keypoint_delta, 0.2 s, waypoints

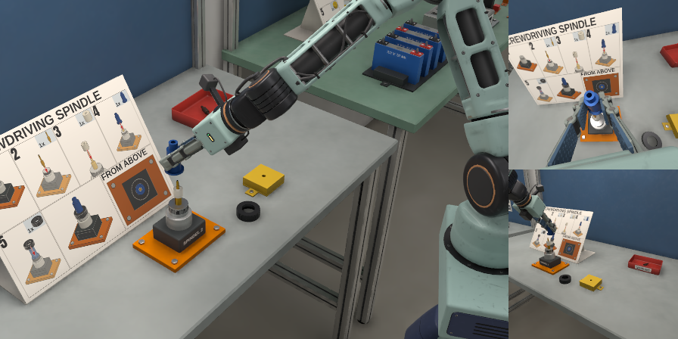R -130 770 1093, -63 70 33, 46 1 89, 26. Camera 977, 2 59 81, 100 -3 0

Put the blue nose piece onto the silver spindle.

R502500493512500521488500475
